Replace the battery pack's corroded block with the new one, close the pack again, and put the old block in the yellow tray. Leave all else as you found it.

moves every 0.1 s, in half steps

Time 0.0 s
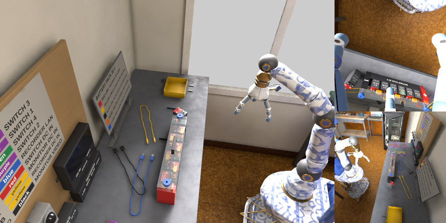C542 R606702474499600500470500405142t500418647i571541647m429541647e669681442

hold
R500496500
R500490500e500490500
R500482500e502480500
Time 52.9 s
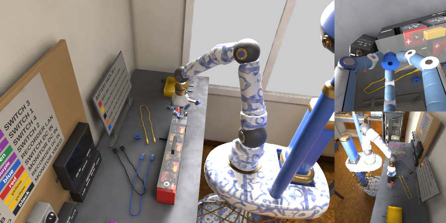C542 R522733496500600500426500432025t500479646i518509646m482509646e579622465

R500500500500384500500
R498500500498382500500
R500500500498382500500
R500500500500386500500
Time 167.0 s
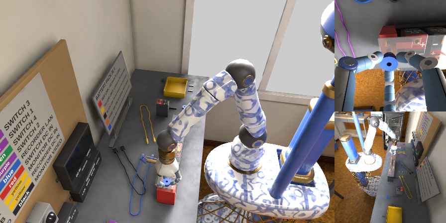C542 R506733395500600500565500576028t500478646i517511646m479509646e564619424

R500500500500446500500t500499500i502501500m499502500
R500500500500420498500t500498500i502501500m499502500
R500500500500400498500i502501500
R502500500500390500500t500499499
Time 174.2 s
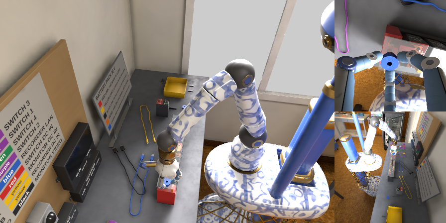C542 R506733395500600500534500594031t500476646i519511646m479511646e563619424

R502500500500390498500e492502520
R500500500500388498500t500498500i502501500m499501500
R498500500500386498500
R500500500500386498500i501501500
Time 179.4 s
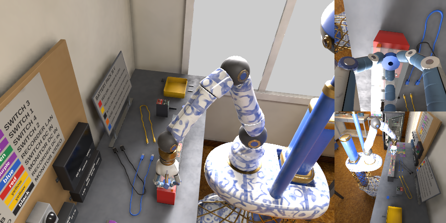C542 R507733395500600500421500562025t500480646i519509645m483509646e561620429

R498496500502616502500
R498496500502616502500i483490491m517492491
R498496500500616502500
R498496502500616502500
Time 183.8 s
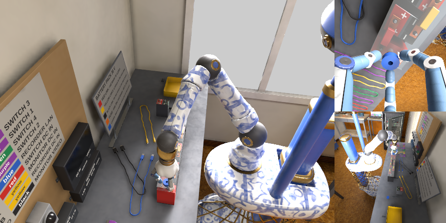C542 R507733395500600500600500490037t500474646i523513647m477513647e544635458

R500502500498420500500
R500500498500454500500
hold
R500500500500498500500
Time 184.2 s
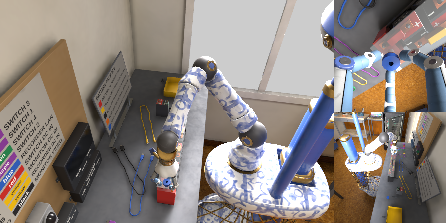C542 R506733395500600500598500519037t500474646i523513647m477513647e541639461

hold
hold
R502498500500504500500t500502500i497498500m502499500
R502498500500508500500t500504500i495497500m504498500
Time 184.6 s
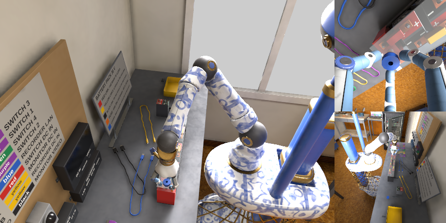C542 R507733395500600500598500517035t500475646i522513647m478513647e541639462

R500500500500518500500m504498500
R498500500500536500500t500504501i495497500m504498500
R500500500500568500500t500499500i499500499m504498500
R502500500500598500500t500502499i494497497m504498498
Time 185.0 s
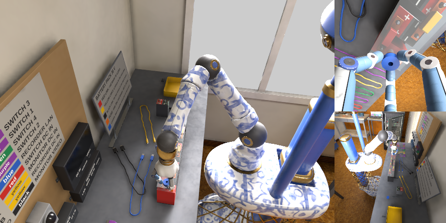C542 R507733395501600500598499479029t500477647i520510647m482511647e543636459

R502500500500614502500t500506497i489495495m509495496e528464464
R500498500500616502500t500511495i483492492m513492492
R500498500500614500500t500514494i480491490m516490491
R500498500500618500500i480491489m517490490
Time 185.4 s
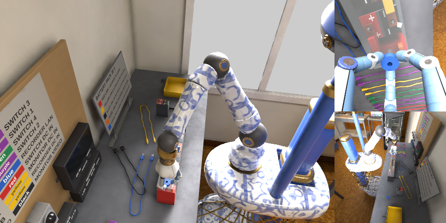C542 R507733395500600500547500412025t500479646i519508646m483510646e549629450

R500498500500616502500
R500498500500616502500i480492490
R500496500500616500500
R498496500500616500500m517489490
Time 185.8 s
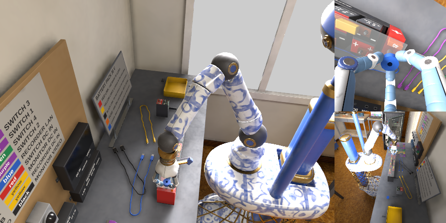C542 R507733395500600500463500407025t500479646i518508646m483510646e555623441

R500496500500616500500e513490473
R500496500502616500500
R500496500502616502500
R500496500500618502500
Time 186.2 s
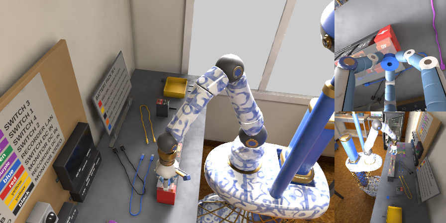C542 R507733395500600500405500468025t500479646i518508646m482510646e557621435

R500496502500618502500
R500496502500616500500
R500496502500616502500
R500496500500616502500i480493490
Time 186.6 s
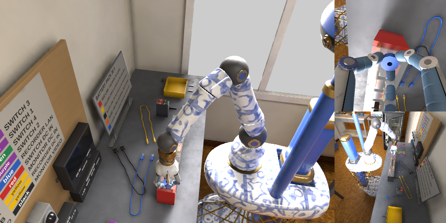C542 R506733395500600500415500553025t500479646i518508646m483511646e560620430

R502496500500616500500
R500496500500616500500t500508496i485497493m511492494
R500496500502616502500i484498493e506498489
R502496500502616502500t500509496i482498492m512489493
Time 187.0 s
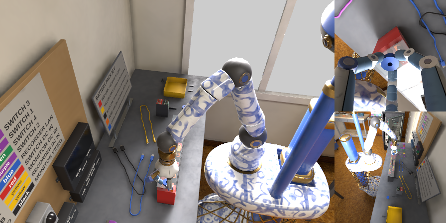C542 R506733395500600500485500599026t500480645i520506646m485515646e561620426

R502498502500618500500t500511495i479498491m513484491
R500500500500464500500i478498490m512482491
Rt500512495m509480491
Rm513483490
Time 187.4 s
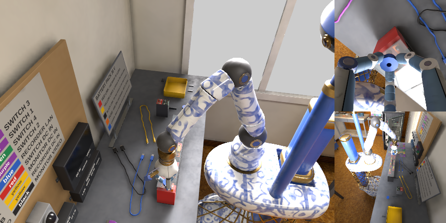C542 R506734395500600500481500598025t500479645i514511646m480510646e561620426

Ri485492492m516488491
hold
R504498499500506500500i485490491m519487489
R504498499500520500500
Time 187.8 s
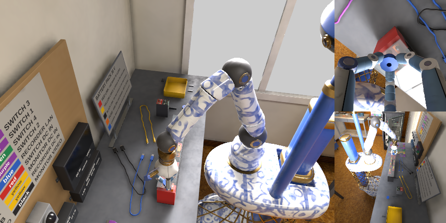C542 R506733395500600500485500599025t500479646i515511646m481511646e561620426

R504500499500530500500
R504500499500536500500
R504498499500538500500
R502498498500538500500i482493491m515484490
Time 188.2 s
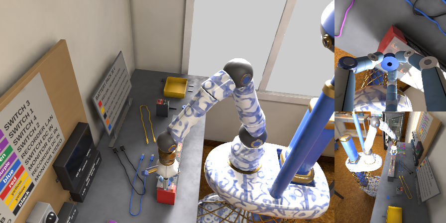C542 R506733395500600500511500599025t500479646i518507646m485514646e562619425

R500500500500496500500t500513494i481495491m513482490
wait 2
Ri481495491m512482490
hold
Rt500511495i485495493m512487492
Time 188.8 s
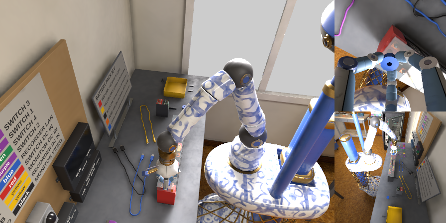C542 R506734395500600500506500600025t500479646i517508646m484513646e562619425

R500500500502500500500t500504499i494499498m504494498
R500500498504500499500t500499500i501500500m500501500
R500500500502500500500t500499500i501501500m499500500
R500500500498502500500t500498500i501501500m499500500
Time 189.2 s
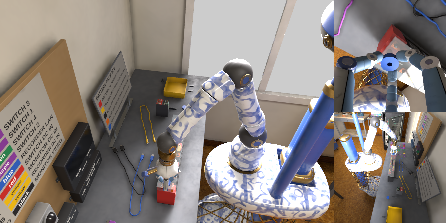C542 R506733395500600501505499600029t500477646i519509646m483515646e562620425

R500496500t500498500i501501500m498500500
R500492500498500500500t500496500i503502500m496501500
R500476502
R502458508500496500500t500499500
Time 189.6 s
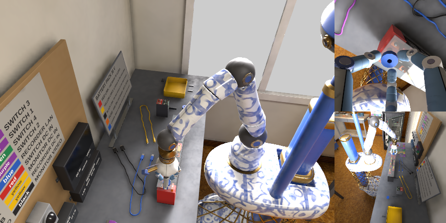C542 R506730395500600500505500600035t500473646i522511646m480516646e564619425

R508454539500484500500t500499500i503502500m497500500
R515462577500470498500i502503500m497499500
R517474599500460498500
R519484606500456500500m498499500
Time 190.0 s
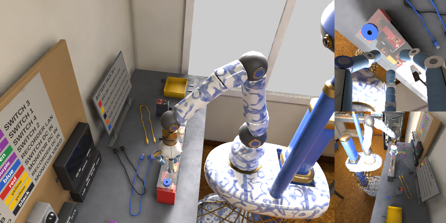C542 R509723412499600499482501598039t500473646i524513646m477515646e574615429

R519490606500454500500t500499500
R519492608502454498500
R519496608502454498500
R519500606502454500500
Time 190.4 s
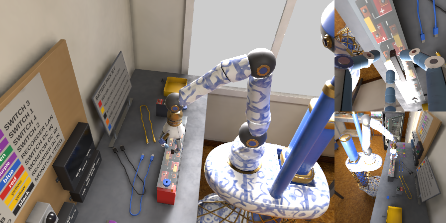C542 R513721435500600499450501586040t500472646i524514646m476514646e581614432

R519500608502454500500
R519500610502454500500
R519500608500454500500
R519500608500454498500
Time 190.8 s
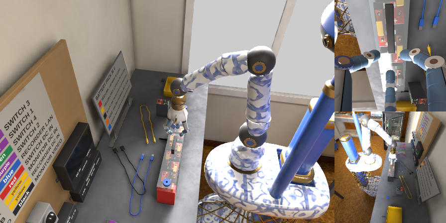C542 R517721459499600499424500565040t500472646i524514646m476514646e582614436

R519502608502454498500
R517504609502454500500
R517506607502454500500
R519508606502456500500
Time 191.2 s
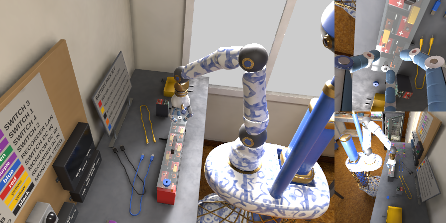C542 R521722483500600499406501535040t500472646i524514646m476514646e577615442

R517508609502454500500
R517508609502454500500
R517510609502454500500
R519514606500454500500
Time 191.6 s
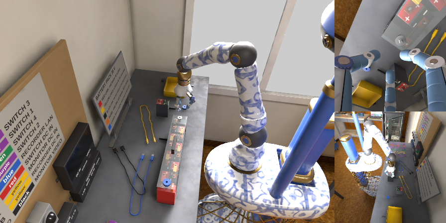C542 R525724506500600499400500502040t500472646i524514646m476514646e572619453

R517532601500454502500
R514550593502454502500
R513562589502454500500
R513566587502454500500e489548582
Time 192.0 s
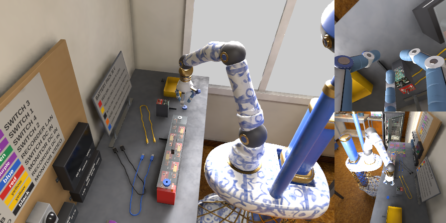C542 R529735527501600499405500468040t500472646i524514646m476514646e567627469

R513568587502454502500
R513566587502454502500
R512566583502454500500
R511566579502458500500
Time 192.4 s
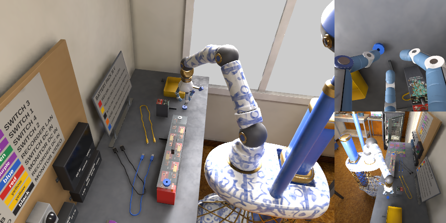C542 R532749545501600499421500439040t500472646i524514646m476514646e567640486

R507556556500470502500
R503544534500480502500
R499524515
hold
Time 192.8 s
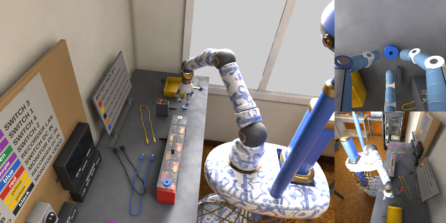C542 R533757552500600499429499429040t500472646i524514646m476514646e567649495

hold
R500500500502500500500
hold
hold
